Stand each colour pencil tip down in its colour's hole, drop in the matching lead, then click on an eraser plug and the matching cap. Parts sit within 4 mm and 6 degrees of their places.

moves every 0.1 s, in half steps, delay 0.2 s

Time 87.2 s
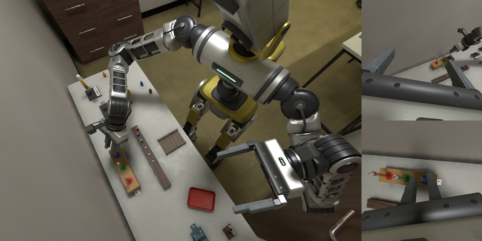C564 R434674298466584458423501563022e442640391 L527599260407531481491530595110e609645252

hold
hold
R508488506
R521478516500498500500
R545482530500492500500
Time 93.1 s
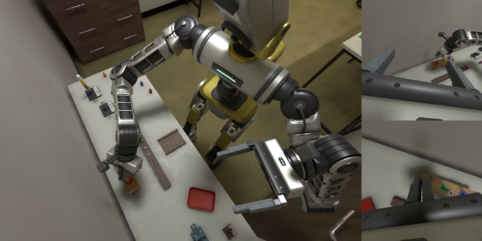C564 R451672269477585453410500544005e448641363 L527599260407531481491530595110e609645252

hold
R499516504504500498500
hold
hold
R499508502503500500500
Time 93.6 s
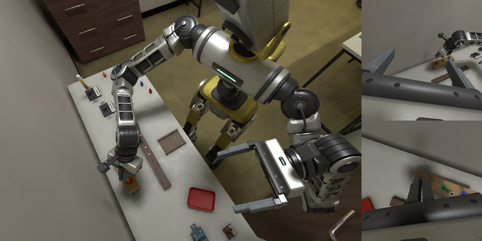C564 R451674269477585453410500544005e448641363 L527599260407531481491530595110e609645252

R500502500500500500514
R500500500
hold
hold
R500498500503500500500
R504490505515492497500
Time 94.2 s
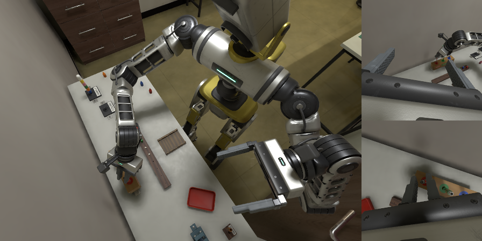C564 R451674269477585453410500544019e448641364 L527599260407531481491530595110e609645252

R507484510529482492500
R504488508543474487500
R500498503552468485500
R500502500555466484500
R502504501549470485481
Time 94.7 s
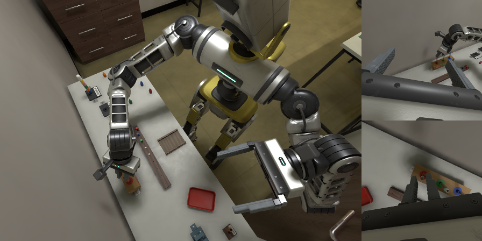C564 R452671270491597478404497526019e450632353 L527599260407531481491530595110e609645252

R502502501530482490500
R499502502
hold
hold
R497510500
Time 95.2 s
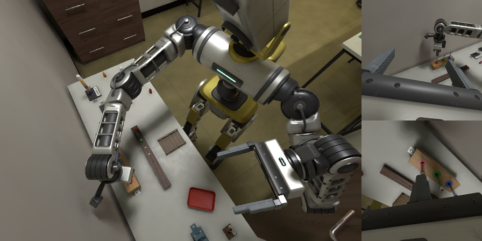C564 R452672271500600501401500512000e457626341 L527599260407531481491530595110e609645252

R499518502
R498524503
R498532506503500500500
R498540506504500498500
R498546506
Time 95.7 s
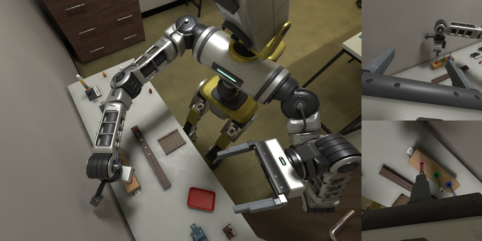C564 R452673271500600500401500512000e457626342 L527599260407531481491530595110e609645252

R498550506
R498554506
hold
hold
R500538507
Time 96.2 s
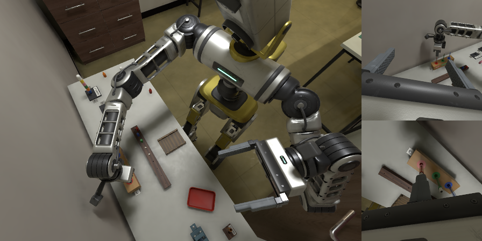C564 R452673270499600499401500511000e457626342 L528599260407531481491530595110e609645252

R502522507
R513498510500502500500
R529476515494504501521
R548476529485508503500
R561496545480512507500
R555526560477514507500e470558578
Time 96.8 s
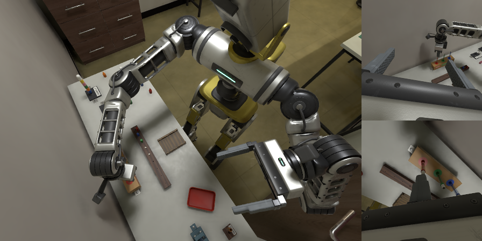C564 R456670273499600497401499513019e453628347 L527599259407531481491530595110e609645252

R542548567474516505500
R530562573472516506500
R523566575474516508500
R521564571472514506500
R520562569472514506500
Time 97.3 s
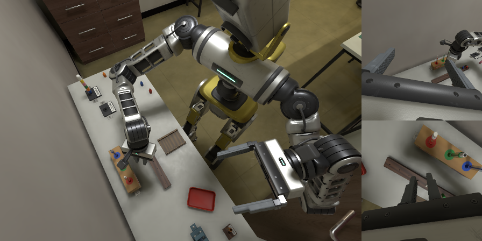C564 R468680290490596474404497527021e446644372 L527599260407531481491530595110e609645251

R516548555474514508500
R510530536474516508500
R505514516482510504500
R501506506492504501500
hold
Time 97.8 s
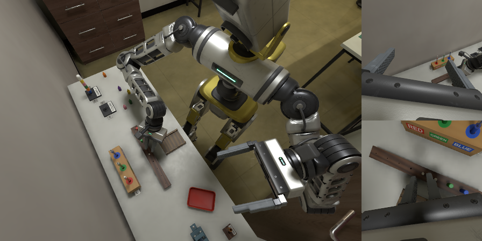C564 R472692304479586454409500541021e448651393 L527599260407531481491530595110e609645251

hold
R498512493
R494524488
R491532483
R490536480
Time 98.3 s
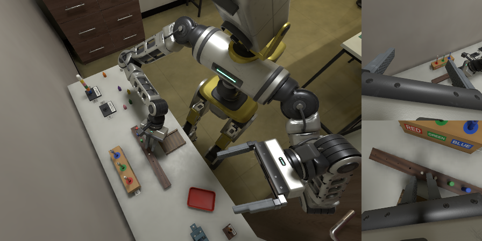C564 R471694304478585452409500542021e449652393 L527599260407531481491530595110e609645251

R492532481
R495524486
R498514493
R498506499
hold
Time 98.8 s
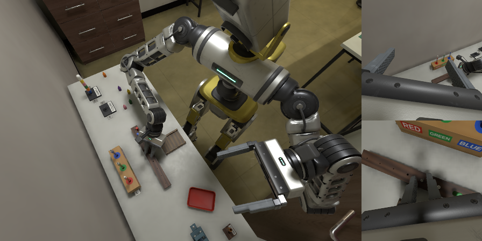C564 R469702299478585452409500542021e450655391 L527599260407531481491530595110e609645251

R500500500502498501479
hold
R500500500500500500500
hold
hold
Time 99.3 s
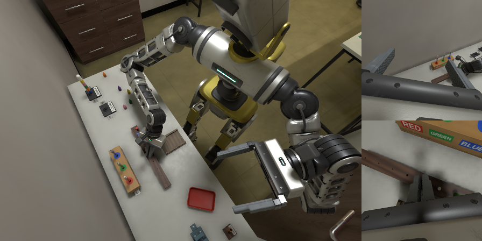C564 R469702299478585452409500541005e450655391 L527599260407531481491530595110e609645252

hold
R500488500
R500472500
R496450499500504500500
R491432495500506500500
R482418491500508500500
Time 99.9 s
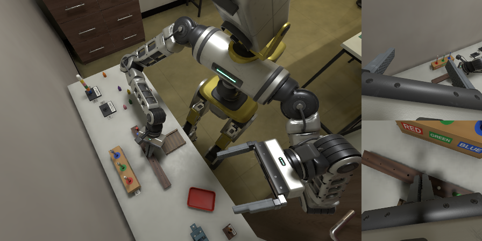C564 R469696299478585453409500542005e449653390 L527599260407531481491530595110e609645252

R470412487500508500500
R455420480500506500500
R442432473500506500500
R433450469500508500500
R430466469500508500500
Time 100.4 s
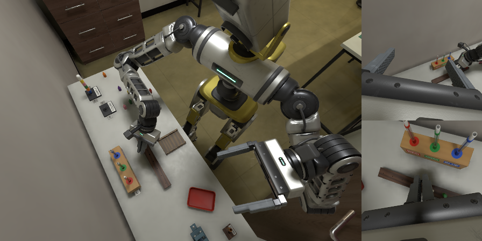C564 R461677296475585454412500547005e445645384 L527599260407531481491530595110e609645252

R445480476500508500500e493478487
R464490485500506500500
R482498494
R494500498
hold
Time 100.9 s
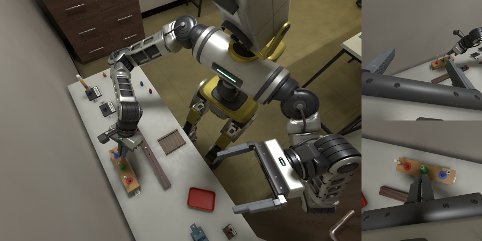C564 R447670290472585456415500553005e443640381 L527599260407531481491530595110e609645252

hold
R493502487499502502500
R484504472496502502500
R482504471496500502500
R484506478
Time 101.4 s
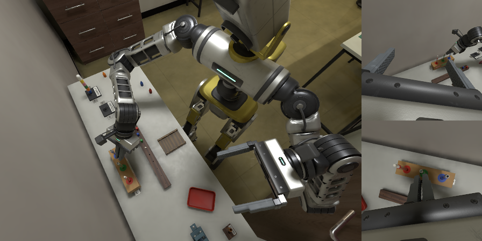C564 R445671286471585455416500554005e443641379 L527599259407531481491530595110e609645252

R490510487
R498516493
R500520497504500498500
R498524499508500496500
R498524499
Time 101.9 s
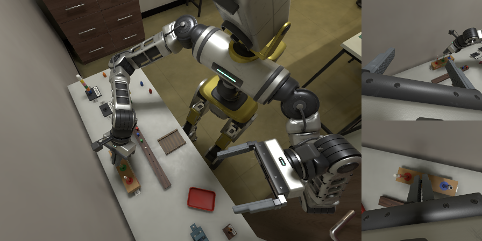C564 R443673283471584454415500553005e444641377 L527599260407531481491530595110e609645252

hold
hold
hold
R500508503
R500502503501500498514
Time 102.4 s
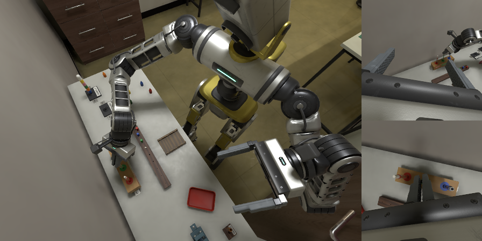C564 R443674282472585456415500553005e444641376 L527599260407531481491530595110e609645252

R500502500500500500500
R500500500
hold
R502498501503498500500
R504490505514488495500
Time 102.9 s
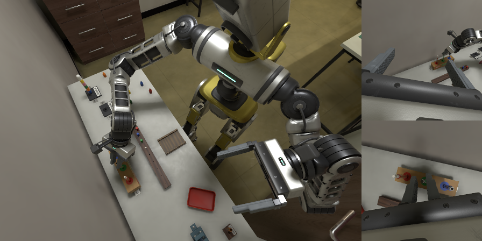C564 R443674283472585456415500553019e444641376 L527599260407531481491530595110e609645252

R505484509529476489500
R505488506543466483500
R503496502552458482500
R500502500555456481500
R500504500548460484481
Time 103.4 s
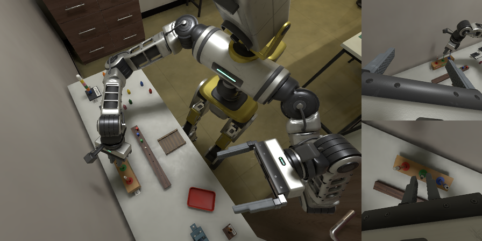C564 R443671284492598483404497527019e444634366 L527599260407531481491530595110e609645252

R500504500529476489500
R499502502
hold
R499502502
R500508500500500500500
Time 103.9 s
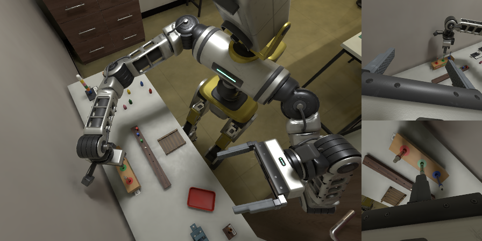C564 R443672284500600501401500512000e448628355 L527599260407531481491530595110e609645252

R499516502
R499520502
R499528504503500500500
R498536506
R498542506
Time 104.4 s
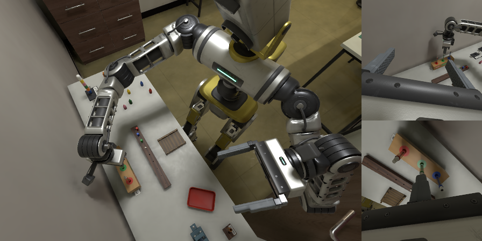C564 R443673284500600500401500512000e448629355 L527599260407531481491530595110e609645252

R498546506
R500548507
R498548509
hold
hold
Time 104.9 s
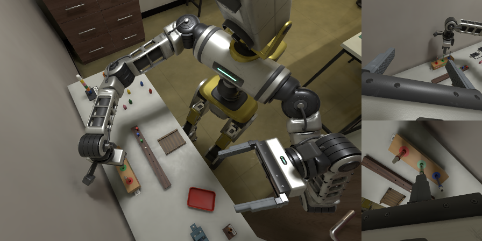C564 R443673284499600499401499511000e448629355 L528599260407531481491530595110e609645252

hold
R501534506
R504518505
R514496508501502498500
R529476515494502501500
R550478531483504502500
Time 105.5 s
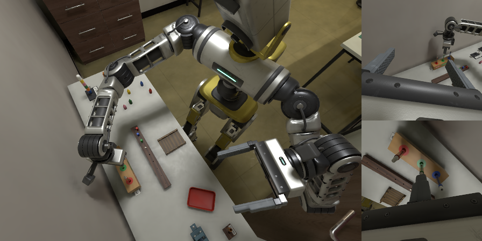C564 R445672285500600500401500512000e447629356 L527599259407531481491530595110e609645252

R566500546476506505516
R560532556474508505500
R546552561471508505500
R535564562472506504500e499552610
R531566562472506504500
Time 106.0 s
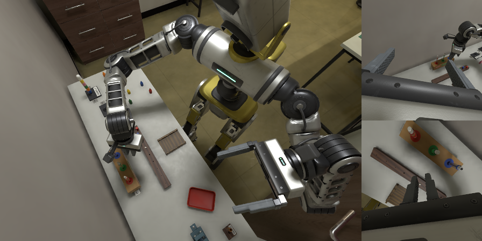C564 R458676297495598480402498517016e443638376 L527599259407531481491530595110e609645252

R528566559472506504500
R524560554474506505500
R518544539474506505500
R513526523474506505500
R505512509483504502500
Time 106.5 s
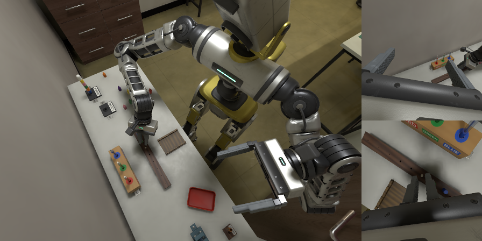C564 R465691311489589456403499523016e446646403 L527599260407531481491530595110e609645252

hold
hold
hold
hold
R499512494
R497522488
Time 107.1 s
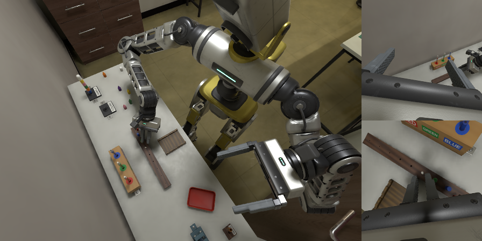C564 R466693313487585449403500525016e447646408 L527599260407531481491530595110e609645252

R496532482
R494536478
R495532481
R495524486
R498514493
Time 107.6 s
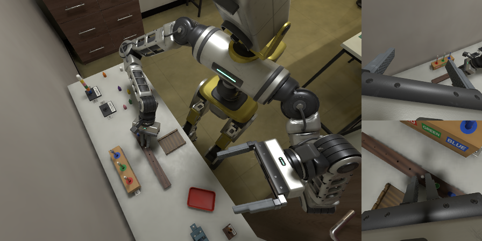C564 R465700308487585450403500525016e449650404 L527599260407531481491530595110e609645252

R500506497
hold
hold
R500500500500498500484
hold
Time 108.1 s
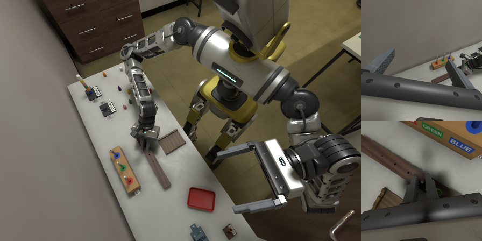C564 R464702307487585449403500525016e449651403 L527599260407531481491530595110e609645252

hold
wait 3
R500488500500502500500
R500472500500504500500
R496448499500510500500
R488428499500518500500
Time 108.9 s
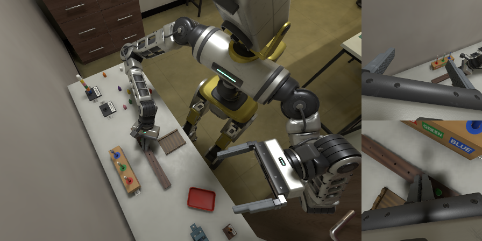C564 R464701307487585449403500525005e449650403 L527599260407531481491530595110e609645252

R477416497500522500500e481474478
R465414493500524500500
R446420489500524500500
R433434486502522501500
R421450485502522501500
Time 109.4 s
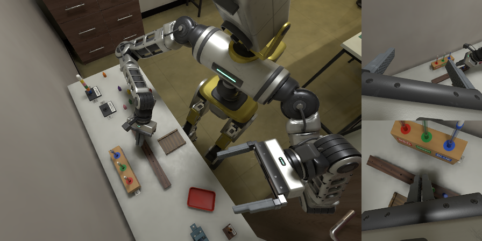C564 R458680306478585452409500542005e444644398 L527599260407531481491530595110e609645252

R421466485500524500500
R439482488500524500500
R460492492500522500500
R480496497
R493500500499504502500
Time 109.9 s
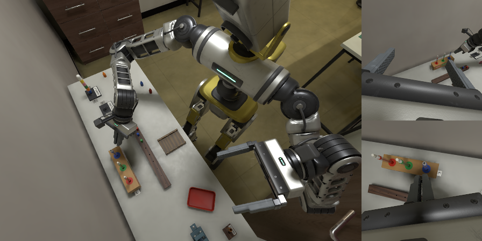C564 R440670303469586459420500560005e442641393 L527599260407531481491530595110e609645252

hold
hold
R495500491
R486502482
R481504475
